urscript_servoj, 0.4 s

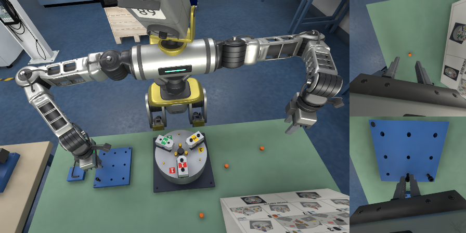R joints 64 89 -82 126 -101 76 -65, 304 -359 54, 0 0 -100, 97 24 0, 12. L joints 107 97 -97 126 -86 100 -82, 289 400 181, 0 0 -100, 93 -36 0, 42. Torso joints 392. Base. Camera 610 -21 757, -59 0 -81, 9 99 -6
servoj([1.1107, 1.5447, -1.4270, 2.2039, -1.7708, 1.3243, -1.1262]) # right
rq_move(227) # right
servoj([1.8754, 1.7017, -1.6859, 2.2003, -1.4927, 1.7487, -1.4350]) # left
rq_move(158) # left
set_torso([0.392])
set_base([0.000, 0.000, 0.0000])

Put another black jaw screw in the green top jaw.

servoj([1.1636, 1.5462, -1.3581, 2.2587, -1.7023, 1.4261, -1.1939]) # right
rq_move(255) # right
servoj([1.8751, 1.7016, -1.6862, 2.1994, -1.4930, 1.7482, -1.4359]) # left
set_base([0.000, 0.000, -0.0003])
